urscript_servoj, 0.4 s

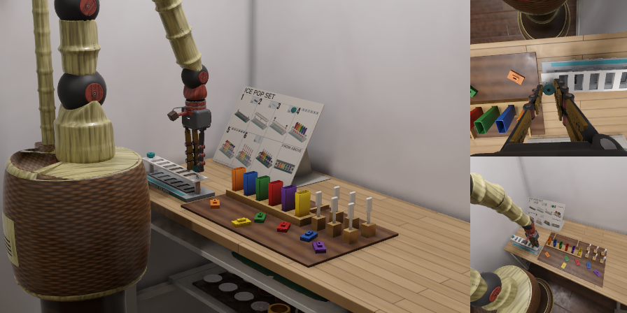R joints -17 0 44 113 -1 23 7, 404 117 112, 1 0 -100, -20 98 -1, 25. Torso joints 264. Base. Camera -406 -1923 767, 40 87 -28, 91 -42 0
servoj([-0.3044, -0.0047, 0.7619, 1.9735, -0.0149, 0.4016, 0.1178])
rq_move(206)
set_torso([0.264])
set_base([0.000, 0.000, 0.0000])

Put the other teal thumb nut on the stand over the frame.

servoj([-0.2989, -0.0034, 0.7636, 1.9734, -0.0154, 0.3986, 0.1127])
rq_move(224)
set_base([0.000, 0.000, -0.0001])
